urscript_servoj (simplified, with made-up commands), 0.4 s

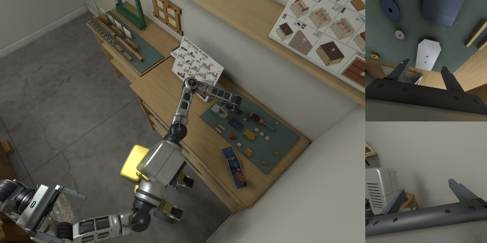R joints 58 145 47 70 -38 115 -158, -39 -273 683, 97 6 -24, 8 -99 7, 110. L joints 70 102 -88 98 -100 94 -29, 208 595 69, -37 17 -91, -43 -90 0, 80. Torso joints 436. Base. Camera 314 -164 1321, -23 41 -88, 93 37 -7
right: servoj([1.0191, 2.5371, 0.8281, 1.2281, -0.6610, 2.0110, -2.7645])
right: rq_move(0)
left: servoj([1.2278, 1.7771, -1.5305, 1.7033, -1.7431, 1.6365, -0.4995])
left: rq_move(69)
set_torso([0.436])
set_base([0.000, 0.000, 0.0000])

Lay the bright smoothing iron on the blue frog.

right: servoj([1.0193, 2.5371, 0.8281, 1.2289, -0.6610, 2.0107, -2.7643])
left: servoj([1.2130, 1.7680, -1.5481, 1.6960, -1.7449, 1.6035, -0.4927])
set_base([0.000, 0.000, -0.0005])
